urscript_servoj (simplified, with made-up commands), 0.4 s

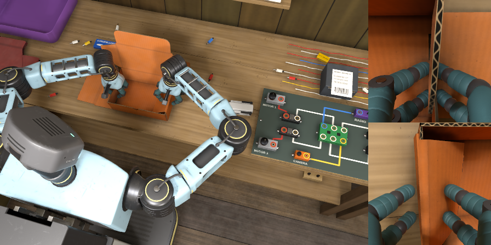R joints 84 40 -89 97 -90 80 145, 491 -119 66, 0 16 -99, -1 99 16, 32, tips 19 -24 131, 19 24 131, -19 24 131, -19 -25 131. L joints 75 31 -86 93 -105 86 152, 488 99 19, 3 0 -100, 0 100 0, 0, tips 18 8 131, 19 -6 131, -19 -1 128, -19 13 130. Torso joints 614. Base. Camera -65 -378 1181, 38 14 -91, 26 -96 -4
right: servoj([1.4610, 0.7046, -1.5450, 1.6843, -1.5688, 1.3991, 2.5344])
right: rq_move(181)
right: set_thumb([0.019, -0.024, 0.131])
right: set_index([0.019, 0.024, 0.131])
right: set_middle([-0.019, 0.024, 0.131])
right: set_ring([-0.019, -0.025, 0.131])
left: servoj([1.3128, 0.5425, -1.4955, 1.6271, -1.8259, 1.5080, 2.6541])
left: rq_move(255)
left: set_thumb([0.018, 0.008, 0.131])
left: set_index([0.019, -0.006, 0.131])
left: set_middle([-0.019, -0.001, 0.128])
left: set_ring([-0.019, 0.013, 0.130])
set_torso([0.614])
set_base([0.000, 0.000, 0.0000])

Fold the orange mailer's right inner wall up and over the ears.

right: servoj([1.4681, 0.5851, -1.6239, 1.6278, -1.6676, 1.4671, 2.6134])
right: rq_move(184)
right: set_middle([-0.019, 0.023, 0.130])
right: set_ring([-0.019, -0.024, 0.131])
left: servoj([1.3131, 0.5435, -1.4947, 1.6292, -1.8251, 1.5078, 2.6541])
left: rq_move(254)
left: set_thumb([0.019, -0.001, 0.127])
left: set_index([0.019, 0.007, 0.124])
left: set_middle([-0.019, 0.006, 0.125])
left: set_ring([-0.019, 0.003, 0.125])
set_base([0.000, 0.000, -0.0001])
